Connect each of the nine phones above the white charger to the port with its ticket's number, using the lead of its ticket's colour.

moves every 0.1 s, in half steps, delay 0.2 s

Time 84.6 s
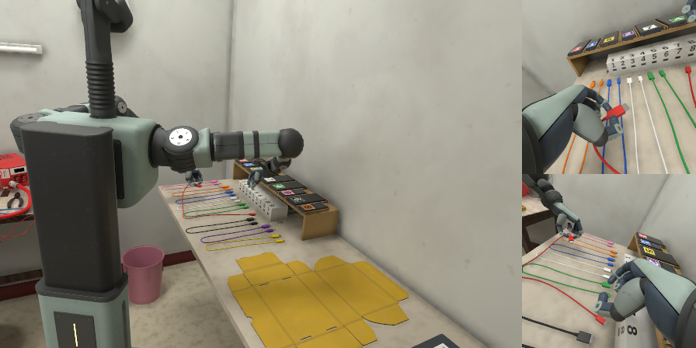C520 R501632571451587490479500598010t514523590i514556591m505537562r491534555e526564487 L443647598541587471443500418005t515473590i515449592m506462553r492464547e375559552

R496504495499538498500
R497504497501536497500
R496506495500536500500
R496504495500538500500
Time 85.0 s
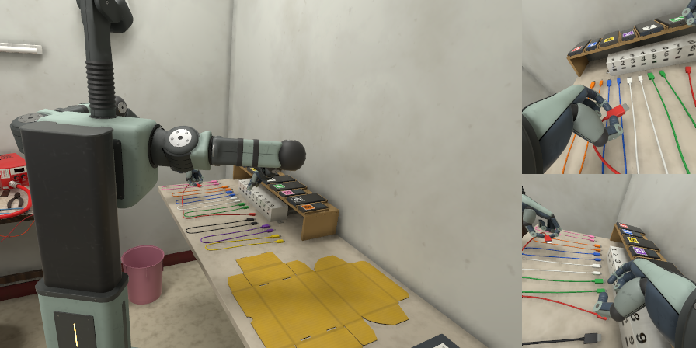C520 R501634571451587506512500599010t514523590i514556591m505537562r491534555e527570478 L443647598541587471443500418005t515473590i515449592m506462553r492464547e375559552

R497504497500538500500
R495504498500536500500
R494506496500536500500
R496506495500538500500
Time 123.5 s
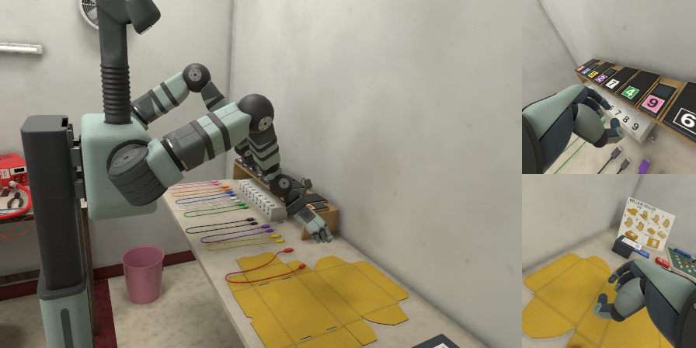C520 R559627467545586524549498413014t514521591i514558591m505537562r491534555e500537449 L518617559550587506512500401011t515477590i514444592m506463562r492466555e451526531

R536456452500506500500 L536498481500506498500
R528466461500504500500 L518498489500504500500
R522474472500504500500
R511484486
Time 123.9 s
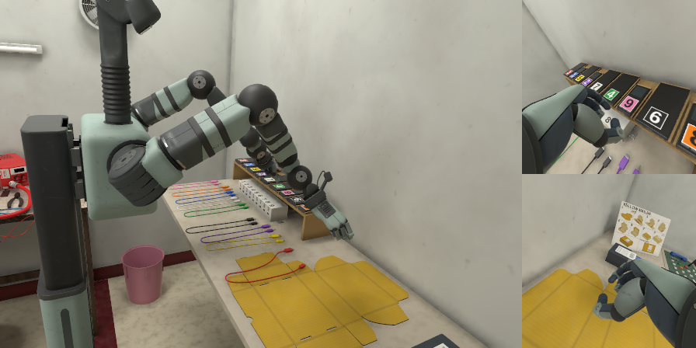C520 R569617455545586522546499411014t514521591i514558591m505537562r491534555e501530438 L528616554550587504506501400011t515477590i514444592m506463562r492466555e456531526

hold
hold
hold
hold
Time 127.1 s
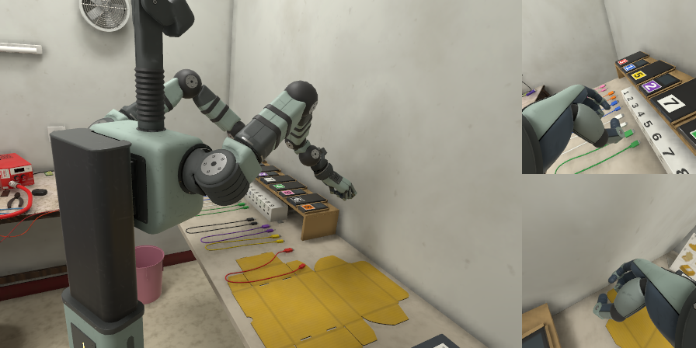C520 R582614518529586541582499443014t514521591i514558591m505537562r491534555e528529469 L494616586542587527554500416011t515477590i514444592m506463562r492466555e445531526

L496570499
L494586498
L494594498
L497592497e513580524
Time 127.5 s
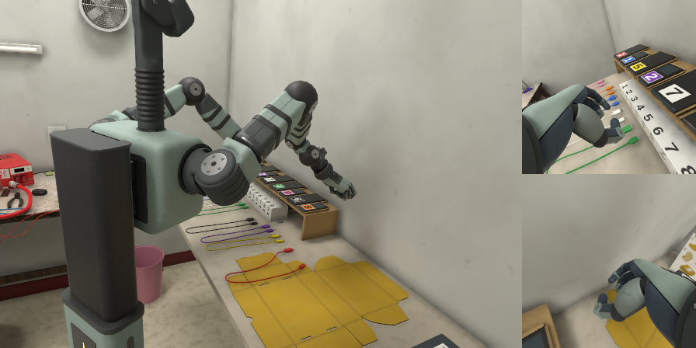C520 R582614518529586541582499443014t514521591i514558591m505537562r491534555e528529469 L494628586542587527554500416011t515477590i514444592m506463562r492466555e448538528

L497586497e509582523
L496576499
L496562499
L498544499500502497500
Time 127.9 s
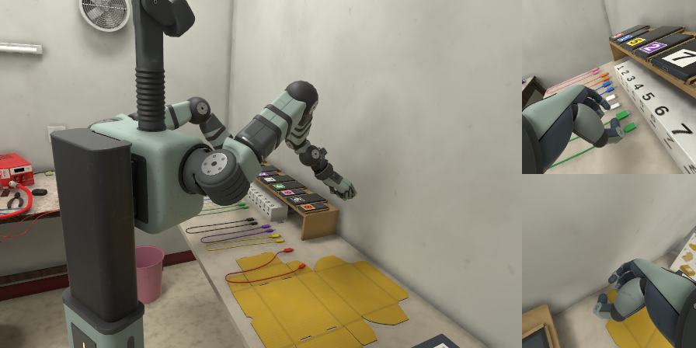C520 R582614518529586541582499443014t514521591i514558591m505537562r491534555e528529469 L494646585542587527554500416011t515477590i514444592m506463562r492466555e452555533

L498530499
L497516500500500500500
hold
L497498497
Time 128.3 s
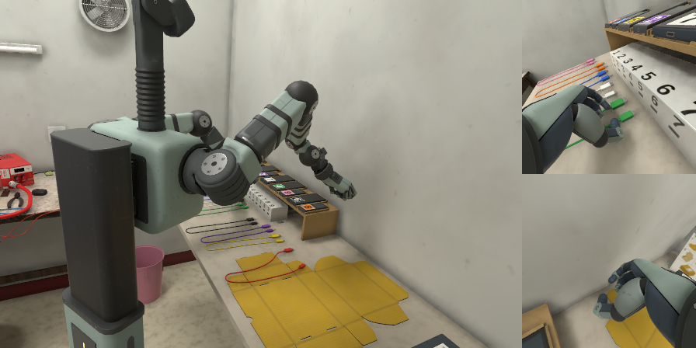C520 R582614518529586541582499443014t514521591i514558591m505537562r491534555e528529468 L494659586543586527553500415011t515477590i514444592m506463562r492466555e453564533

hold
L498498499
L503502503500502500500
L510506503
L516510506500504500500
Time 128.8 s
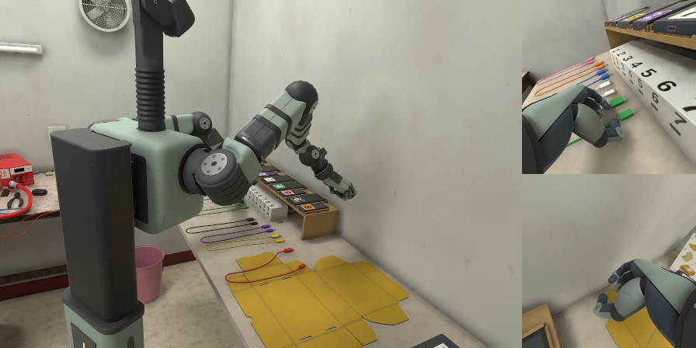C520 R582614518529586541582499443014t514521591i514558591m505537562r491534555e528529469 L494660586542587527554500416011t515477590i514444592m506463562r492466555e454565533

L518514507500506500500
L512514505e496528505
L503510500e491526511
L500508497e497520503
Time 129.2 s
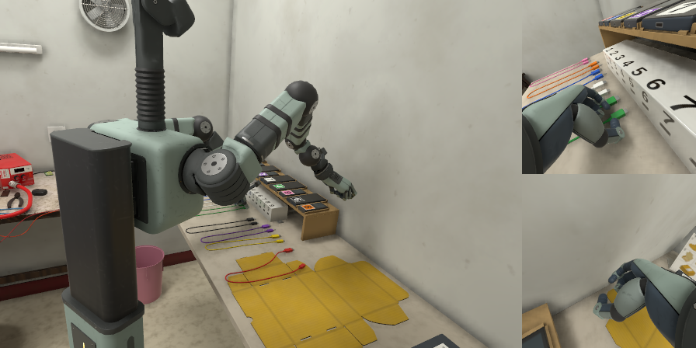C520 R582614518529586541582499443014t514521591i514558591m505537562r491534555e528529469 L497663587543587525551500414011t515477590i514444592m506463562r492466555e454569532

L501504493
L502506488
L502506488
L502508491
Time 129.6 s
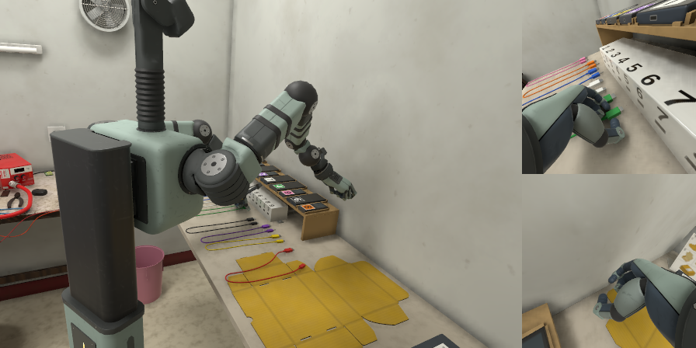C520 R582614518529586541582499443014t514521591i514558591m505537562r491534555e528529468 L498664587543587526551501414011t515477590i514444591m506463562r492466555e454572533

R497498500 L500506494
L498502496i500499500
hold
hold
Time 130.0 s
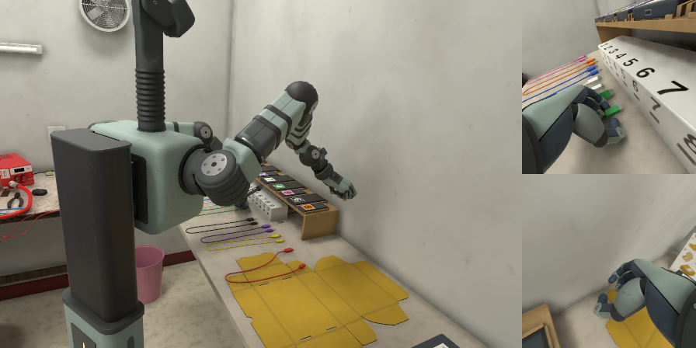C520 R582614518529586541582499443014t514521591i514558591m505537562r491534555e528529468 L499666585543587526551501414011t515477590i514444591m506463562r492466555e454573532

Lt500499501i500501501
Lt499496501i500504501
hold
L498502499t500496500i501505500
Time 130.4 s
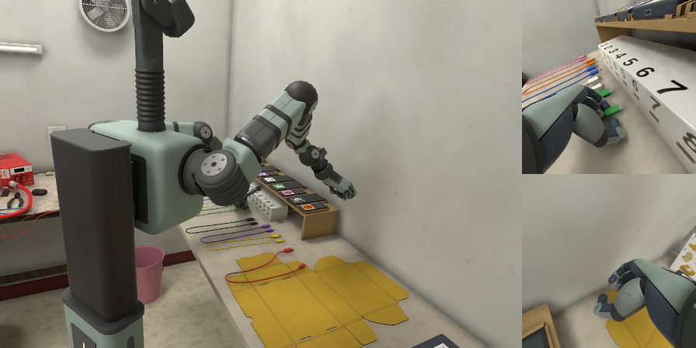C520 R582614518529586541582499443014t514521591i514558591m505537562r491534555e528529468 L499666585543587526551501414011t515477590i515444591m506463563r492466555e454573532

Li501505500
Li501505500
Lt499498500i500505500
Lt499500499i500502499
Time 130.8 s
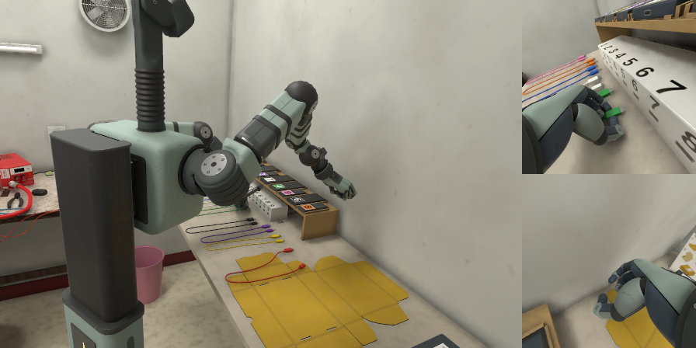C520 R582614518529586541582499443014t514521591i514558591m505537562r491534555e528529468 L499666585543587525551500414005t515473591i515449592m506463563r492466555e455573532

Lt500495497i501506496m500500498r500500498
Lt501490495i502509494m500500497
Lt501489495i502510494r500500497
Lt501488494i502512494m500500497
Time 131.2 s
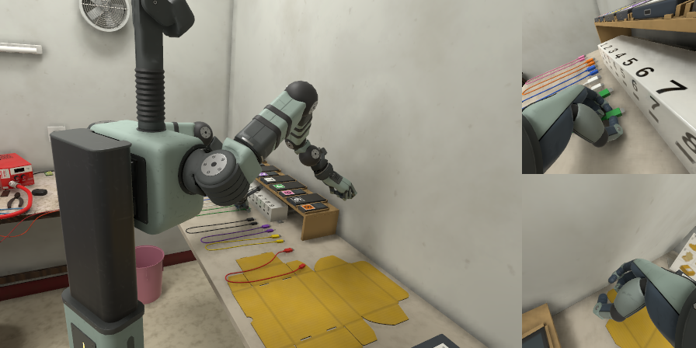C520 R582614518529586541582499443014t514521591i514558591m505537562r491534555e528529468 L499666585543587525551500414003t515473590i516452591m506463562r492466554e455573532

Lm500500497r500500498
Lt501487494r500500498
Lm500500497r500500498
hold
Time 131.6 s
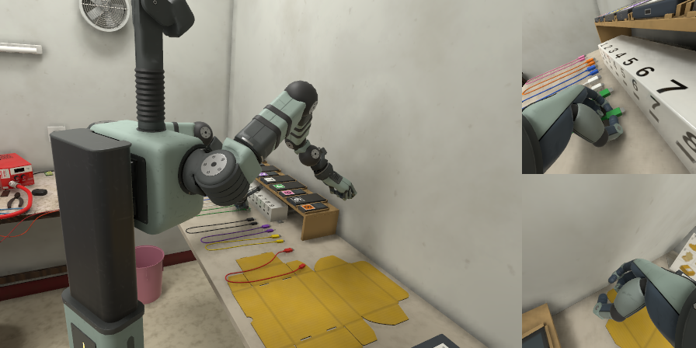C520 R582614518529586541582499443014t514521591i514558591m505537562r491534555e528529468 L499666585543587526551500414002t516473590i516452591m506463557r492466551e455573532

Lm500500497r500500498
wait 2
R484498491500506500500 L497484500m500499498r500499499
R466500484500512500500 L494466500
R449500477500518500500 L479450509t500491496i501508495r500499499
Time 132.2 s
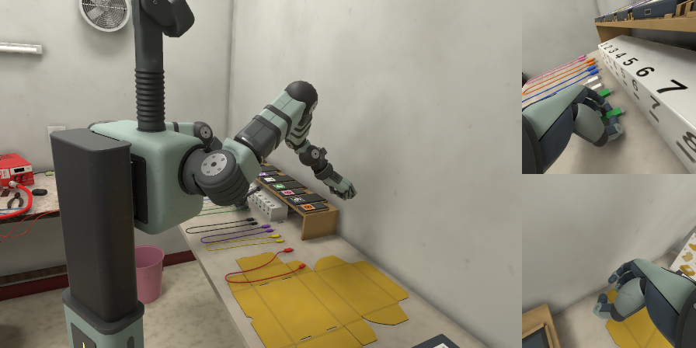C520 R581614518529586541582499443014t514521591i514558591m505537562r491534555e528529468 L499665585543587525551500414002t516473590i516452592m506463554r492466549e455573532

R435500468500524500500 L460446519501502498500t500495498i501505497
R422500462500530500500e461492527 L445458527500516500500r499499499
R414500459500534500500e437484533 L437474531498530499500
R412500459498534499500e430484533 L432486534498534499500
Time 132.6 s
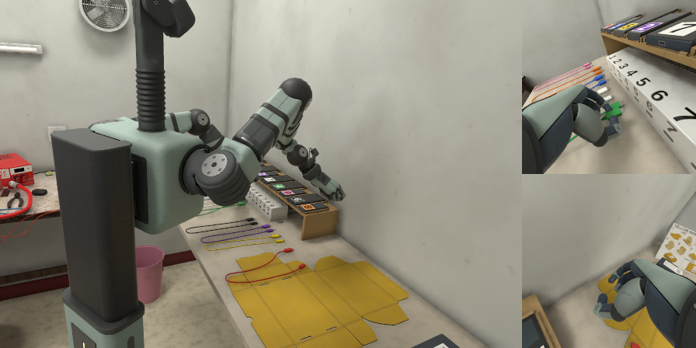C520 R570615512535587536572500431014t514521591i514558591m505537562r491534555e525528471 L494656588544587525549501413003t515473590i516452592m506462552r492465548e451563536

R412502459498534499500e433488527 L432490534500536500500
R416502457500536500500e448494521 L435490534500536500500
R419502457500534500500 L436490532500536500500
R427502462500530500500 L437490531498536499500
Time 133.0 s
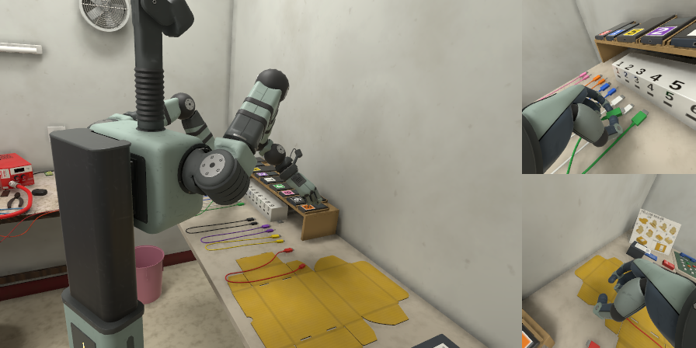C520 R551616503543586526552499415014t514521591i514558591m505537562r491534555e510524477 L480653595548587512524500403003t515473590i516452592m506462552r491464547e437552545

R436504467502528501500e477500509 L437490531498536499500t500494497i500506497
R448504472502522501500e471496507 L437490533501536498500
R461500478499516502500 L437490533501538498500
R479500487499508502500 L439490532500538500500
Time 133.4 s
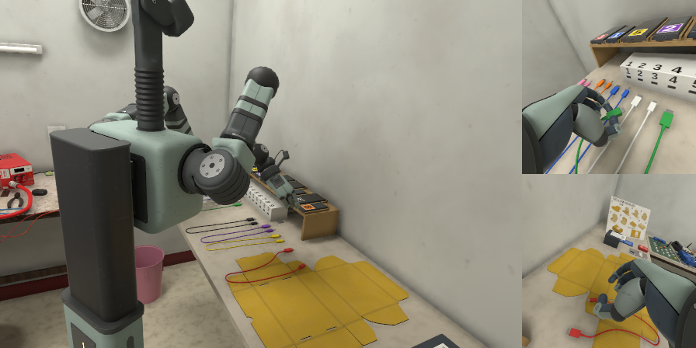C520 R536616495548586516532500405014t514521591i514558591m505537562r491534555e504523479 L465651602550587499498500400003t515473590i516452592m506462552r491464547e422548551

R494500495 L440490533500536500500
L442490532498536499500
L440490530500536497500
L439490532501536498500
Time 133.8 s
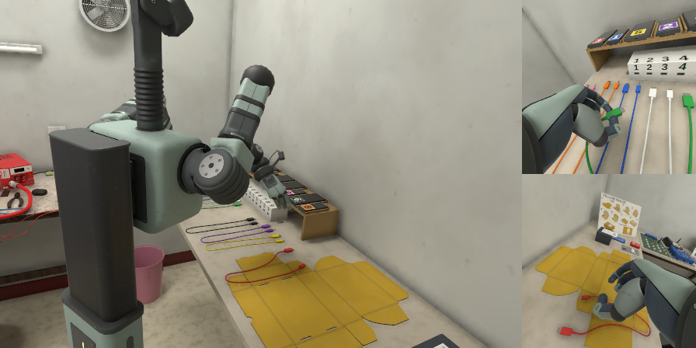C520 R532616493548587513527500404014t514521591i514558591m505537562r491534555e501522479 L451650610547587485470500404003t515473590i515452592m506462552r491464547e409551556

L439490532500536500500
L444490529500534500500
L451492524501532498500
L463494519501526498500
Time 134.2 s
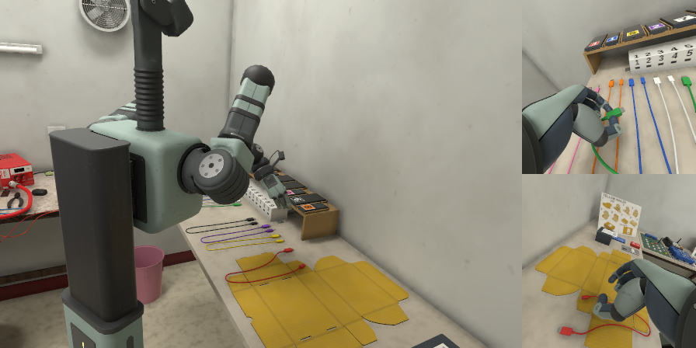C520 R532616493548587513527500404014t514521591i514558591m505537562r491534555e501522479 L438648617542587472445500416003t515473590i515452592m506462552r491464547e397562559

L470494514502518501500e465588489
L472490511502512501500e478568486
L480490504
L494494498500502500500
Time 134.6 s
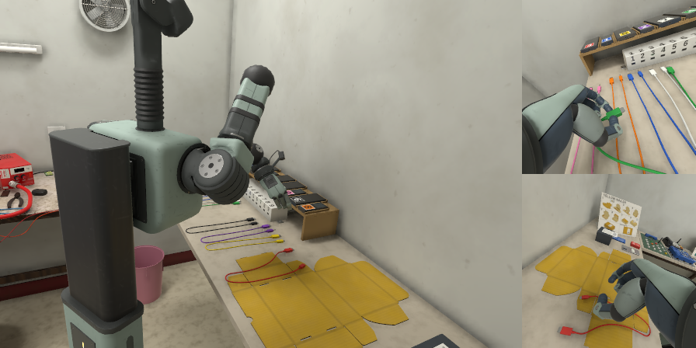C520 R532616493548587513527500404014t514521591i514558591m505537562r491534555e501522479 L430648621536587466432500427003t515473590i515452592m506462552r491464547e388581558

hold
hold
hold
hold
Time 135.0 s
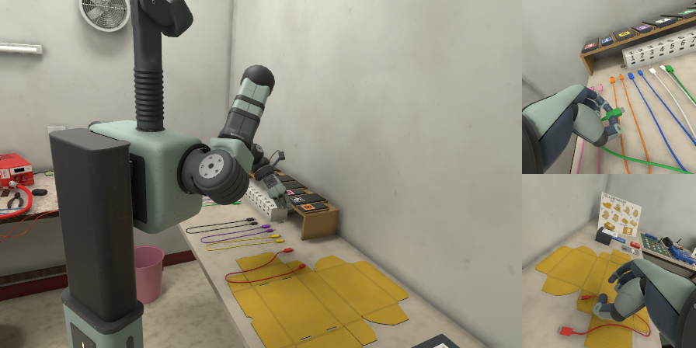C520 R532616493548587513527500404014t514521591i514558591m505537562r491534555e501522479 L427647622535587465430500429003t515473590i515452592m506462552r491464547e386586557

R501500496 L500496494
hold
R502500494
hold
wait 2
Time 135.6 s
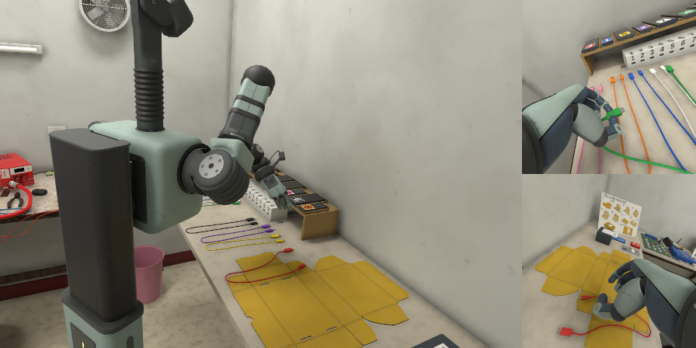C520 R532617493548587513527500404014t514521591i514558591m505537562r491534555e502522479 L427647622535587465430500429003t515473590i515452592m506462552r491464547e386586557

hold
L504496493 B501501500
L506496490
L506498490 B502502501
L506498487 B502503502
L506496487500502500500 B503504503
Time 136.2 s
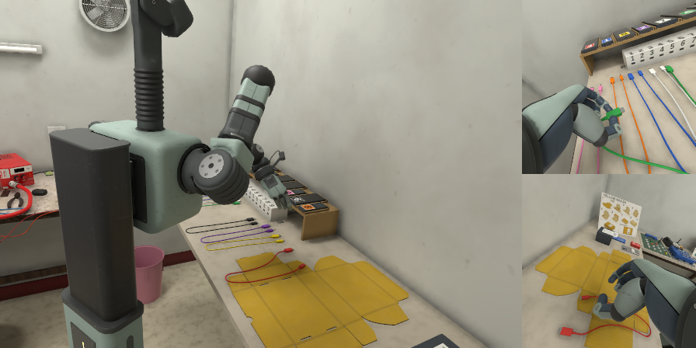C520 R532616493548587513527500404014t514521591i514558591m505537562r491534555e502522479 L428647622535587465430500429003t515473590i515452592m506462552r491464547e386586557

L509496487 B503504503
L512496484t501495498e509496502 B504504503
L514498481 B504505502
L514498478500502500500 B505505503
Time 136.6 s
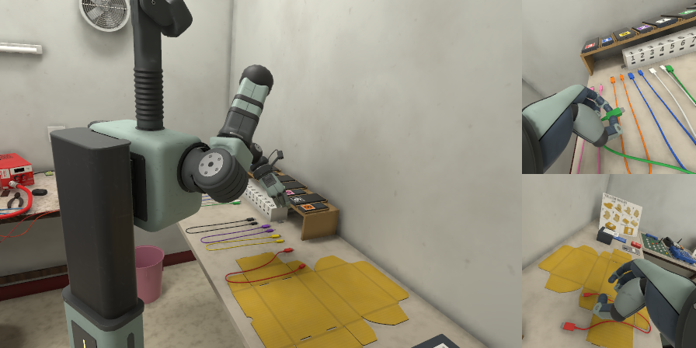C520 R531616496548587514528500404014t514521591i514558591m505537562r491534555e501522481 L427647622535587465430500429003t515473590i515452592m506462552r491464547e385584559

L515496476 B506506504
L515496476500502500500 B506506504
L516496476 B506507504
R500500497 L515496474500502500500e526474504 B507508505
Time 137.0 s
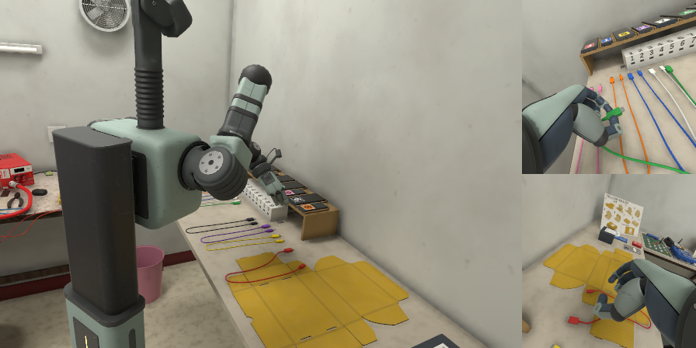C520 R530617500548587514529500404014t514521591i514558591m505537562r491534555e500522485 L428647622535587465430500429003t516473590i515452592m506462552r491464547e387579563

L518496473e531482504 B507508505
L520498475500502500500e527478503 B507508505
L520498472500502500500e526476502 B508509506
L521496471500504500500 B509510506
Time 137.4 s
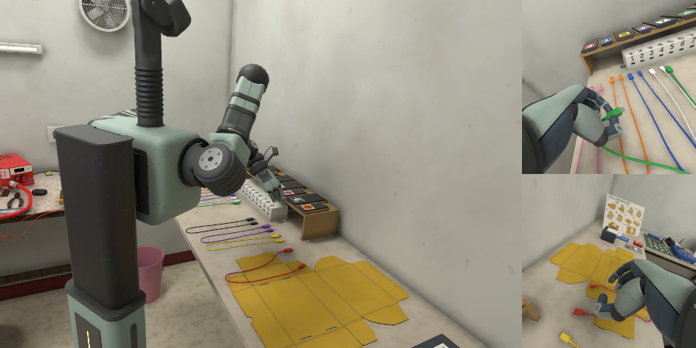C520 R527617506548587515530499405014t514521591i514558591m505537562r491534555e498522491 L428647622536586465430500429003t516473590i515452592m506462552r491464547e390572568

L521498471 B509510506
L523498469500502500500 B509510506
L524496468501504501500 B509511507
L526496467 B510511507
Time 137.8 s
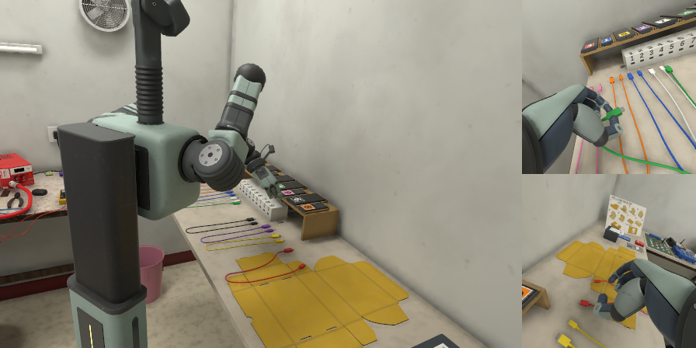C520 R525617514547587516532499405014t514521591i514558591m505537562r491534555e496522497 L428647621536586464430500429003t516473590i515452592m506462552r491464547e392566572

L523498467500502500500 B510511507
L525498469500504500500 B510511507
L528498466 B511512507
L527498465500502500500 B511512507
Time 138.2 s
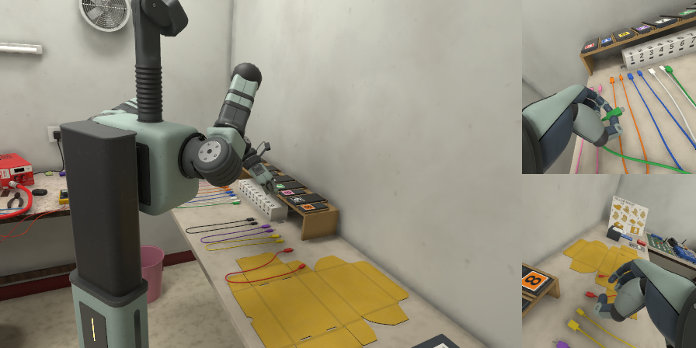C520 R522617522547587517534500406014t514521591i514558591m505537562r491534555e493522505 L428647621535587465430500429003t516473590i515452592m506462552r491464547e394561577

L527498465500504500500 B511512507
L527498465 B511512508
L529496464500504500500 B511513508
L529498464 B511513508
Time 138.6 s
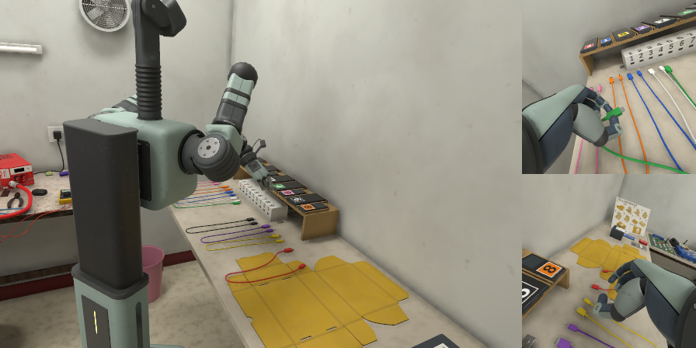C520 R518617531547587518536500407014t514521591i514558591m505537562r491534555e490522513 L428647621535587465430500429003t516473590i515452592m506462552r491464547e396557582

L528498465500504500500 B511513508
L527498464 B512513508
L528498463500504500500 B512513508
L530498465500504500500 B512512508
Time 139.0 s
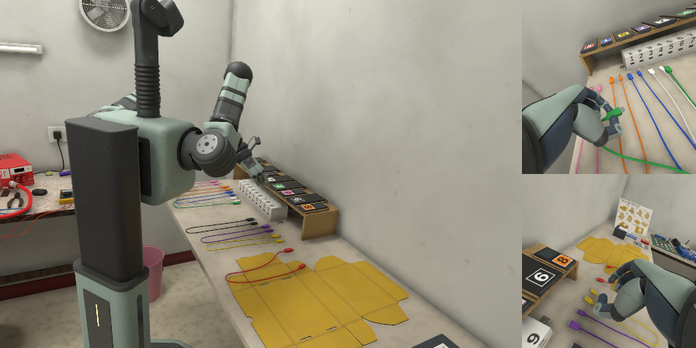C520 R514617540546587519538500408014t514521591i514558591m505537562r491534555e486522522 L428647621535587465430500429003t516473590i515452592m506462552r491464547e396553587

L530498465500504500500 B511512508
L529496463 B511513508
L528496462500504500500 B511513508
L527498464 B511512507
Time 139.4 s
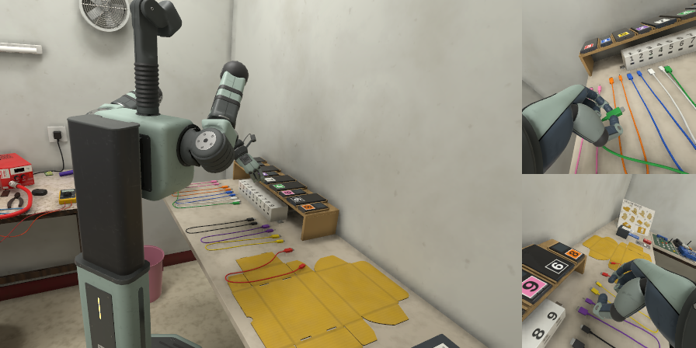C520 R510617550546587520541500409014t514521591i514558591m505537562r491534555e482522531 L429647621535587465430500429003t516473590i515452592m506462552r491464547e397551591

L527500467500502500500 B511512507
L528498465500504500500e529498488 B511513508
L527498467 B511512508
L524498467500502500500 B511512507
